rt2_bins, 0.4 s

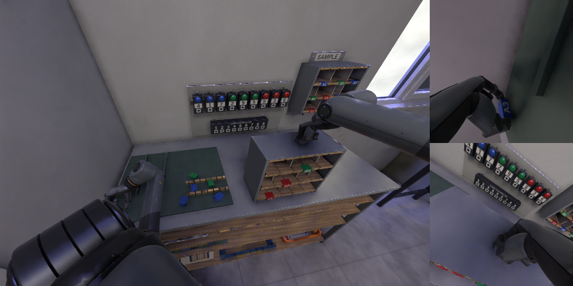R 687 35 280, -14 -8 -99, 76 63 -16, 0, tips 37 65 99, 25 45 63, 6 40 65, -13 37 59. L 111 581 29, -54 -23 -81, 53 -84 -11, 17, tips 16 -23 123, 26 -69 124, 6 -44 70, -13 -40 62. Base. Head 37 38. Camera 112 51 644, 63 47 -61, 60 -80 0

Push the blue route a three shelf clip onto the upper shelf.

0 128 128 128 128 128 128 255 128 128 128 128 128 128 128 128 128 128 128 128 131 129 143 130 129 117 247 128 126 128 128 131 127 128 128 124 128 128 125 128 128 128 128 128
